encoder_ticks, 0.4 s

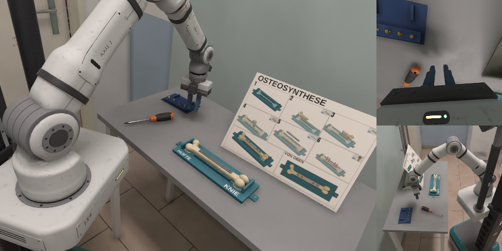R joints -68 40 95 0 46 -12, 276 532 77, 0 -1 -100, 99 -16 0, 21. Torso joints 544. Base. Camera 433 -363 596, -15 82 -56, 96 26 12
1273,2507,3124,2042,2567,1907,21,544,0,0,2048

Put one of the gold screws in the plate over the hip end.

1209,2574,2992,2045,2629,1617,21,544,0,0,2048
